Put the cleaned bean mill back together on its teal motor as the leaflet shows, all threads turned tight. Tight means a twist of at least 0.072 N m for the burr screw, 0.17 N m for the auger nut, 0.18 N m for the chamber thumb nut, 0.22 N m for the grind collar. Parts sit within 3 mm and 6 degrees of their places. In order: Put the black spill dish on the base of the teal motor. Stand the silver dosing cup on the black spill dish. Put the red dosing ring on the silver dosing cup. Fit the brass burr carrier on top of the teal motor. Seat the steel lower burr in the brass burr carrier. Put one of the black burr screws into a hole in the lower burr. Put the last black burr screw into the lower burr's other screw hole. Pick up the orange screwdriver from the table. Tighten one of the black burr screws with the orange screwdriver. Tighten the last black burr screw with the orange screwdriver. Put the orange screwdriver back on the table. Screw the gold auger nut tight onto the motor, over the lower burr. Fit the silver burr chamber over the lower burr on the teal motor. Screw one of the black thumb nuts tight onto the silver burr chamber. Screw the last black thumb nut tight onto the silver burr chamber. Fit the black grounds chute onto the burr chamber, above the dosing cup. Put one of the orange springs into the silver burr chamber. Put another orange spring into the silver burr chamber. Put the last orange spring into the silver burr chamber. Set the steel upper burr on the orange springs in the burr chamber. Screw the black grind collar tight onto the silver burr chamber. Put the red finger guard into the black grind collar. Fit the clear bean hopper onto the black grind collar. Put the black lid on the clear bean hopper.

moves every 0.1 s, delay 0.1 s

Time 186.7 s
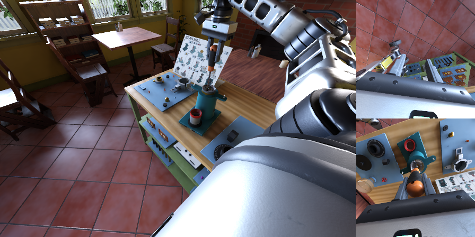C547 R533554383501600500451500587033e576523331 L399585248500600500479500598052e382540179 E458547

R500501501500511500500
hold
hold
R500501501500523501500
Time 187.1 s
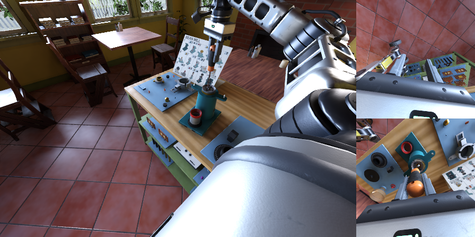C547 R533554383501600500464500593033e576523331 L399585248500600500479500598052e382540179 E458547

R500501501501542501500
R501501501500531500500
R500501501500512500500
hold
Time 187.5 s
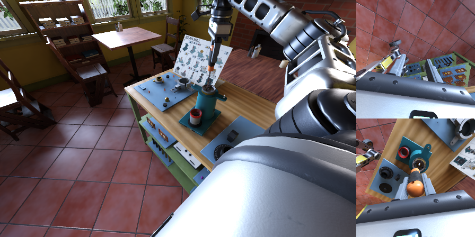C547 R533554383500600500500500600033e576523331 L399585248500600500479500598052e382540179 E458547

hold
R500501500501508500500
R501501501501515500500
R501501501500511500500
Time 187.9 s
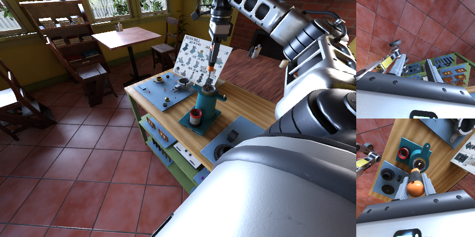C547 R533554383500600500510500599033e576523331 L399585248500600500479500598052e382540179 E458547

hold
hold
R500498500
R500494500500497500500
R500494500500477500500
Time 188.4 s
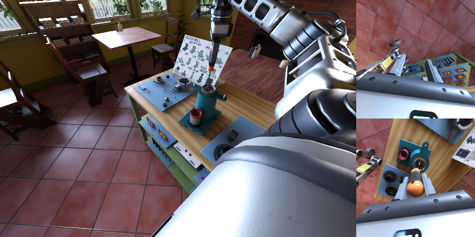C547 R533554383500600500513500599033e576523331 L399585248500600500479500598052e382540178 E458547

R499495499501454500500e500495499
R499498499501444500500
R500499499500442500500
R501501499500442500500
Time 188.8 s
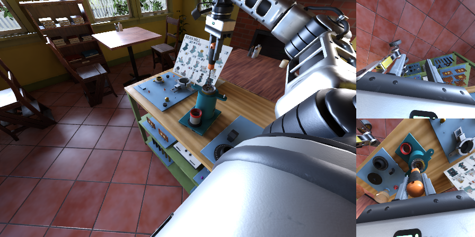C547 R533551383500600500439500579033e576522331 L399584248500600500479500598052e382539179 E458547

R501501499500442500500
R500500499500442500500
R500499499500442500500
R500500500500441500500
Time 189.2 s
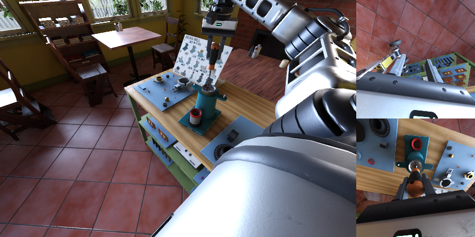C547 R533552383500600500400500504033e576522330 L399584248500600500479500598052e382539179 E458547

R501500500500441500500
R501500500500442500500
R501500500500442500500e501497499
R501500500500442500500
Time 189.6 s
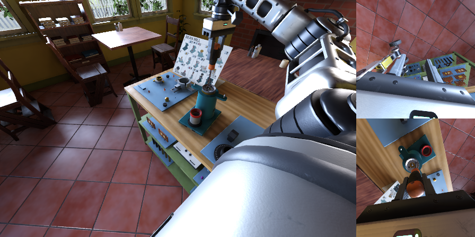C547 R534552383500600500426500433033e576522330 L399584248500600500479500598052e382539179 E458547

R501499500500442500500
R501500500500442500500
R500500501500441500500
R500500501500441500500
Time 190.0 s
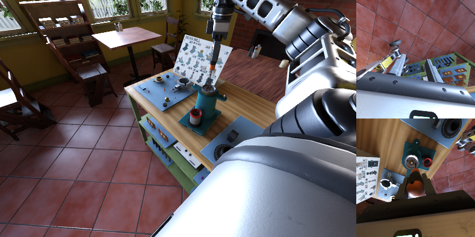C547 R534552383500600500516500401033e577523330 L399584248500600500479500598052e382540179 E458547

R500500501500442500500
R500500501500442500500
R500500501500442500500
R500500501500442500500e500496499
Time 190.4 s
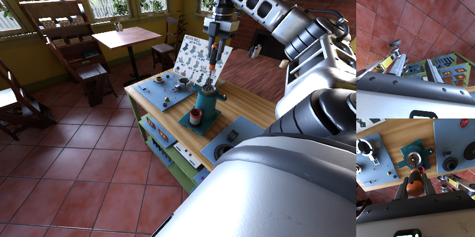C547 R534552383500600500580500440033e576523330 L399584248500600500479500598052e382540179 E458547

R499500500500446499500
R499503500500466500500
R500506500500491500500
R501505500500522500500
